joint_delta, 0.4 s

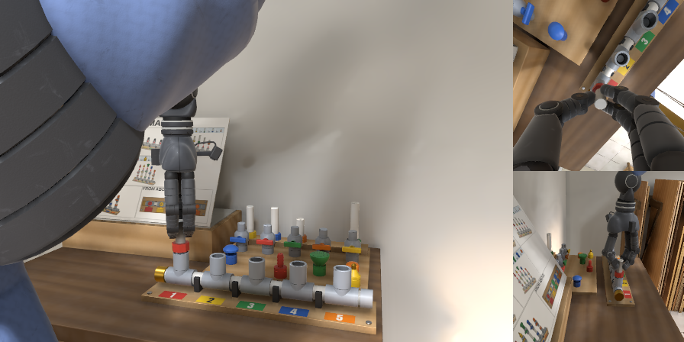R joints 130 14 -116 127 -55 23 -23, 535 46 957, 0 1 -100, -72 -70 0, 6, tips 0 -15 176, 15 12 177, -15 14 177. Torso joints 568. Camera -35 -471 1168, 85 51 -14, 51 -86 -1

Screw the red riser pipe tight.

R479511525500467494942494t500517492i500488495m500488495
